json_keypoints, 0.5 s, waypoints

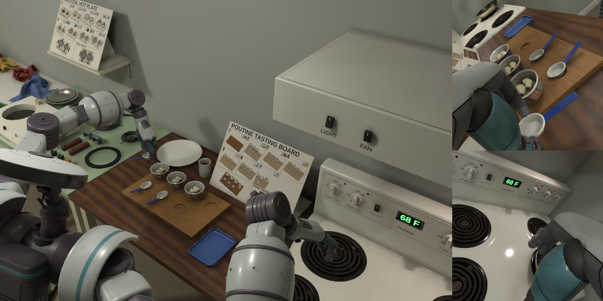R 341 -638 327, -1 0 -100, 63 -78 0, 119, tips 21 -14 152, 30 130 154, 6 130 155. L 856 218 92, 0 0 -100, 45 89 0, 20, tips 21 -31 153, 22 -87 154, 8 -55 80. Camera -456 -780 1248, 74 34 -58, 41 -91 -1
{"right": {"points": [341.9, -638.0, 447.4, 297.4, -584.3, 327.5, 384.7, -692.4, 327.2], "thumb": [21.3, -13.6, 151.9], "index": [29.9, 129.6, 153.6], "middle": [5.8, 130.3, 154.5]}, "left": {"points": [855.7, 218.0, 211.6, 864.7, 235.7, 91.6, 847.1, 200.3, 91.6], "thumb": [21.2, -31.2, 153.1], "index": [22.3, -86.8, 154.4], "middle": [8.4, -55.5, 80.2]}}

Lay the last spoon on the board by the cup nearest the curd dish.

{"right": {"points": [341.6, -638.2, 447.4, 297.2, -584.5, 327.5, 384.5, -692.7, 327.2], "thumb": [21.2, -13.5, 151.9]}, "left": {"points": [794.6, 132.5, 239.0, 799.2, 143.5, 119.0, 789.7, 121.0, 119.1], "thumb": [22.2, -38.2, 152.2], "index": [23.3, -79.7, 153.4], "middle": [8.4, -55.6, 79.9]}}
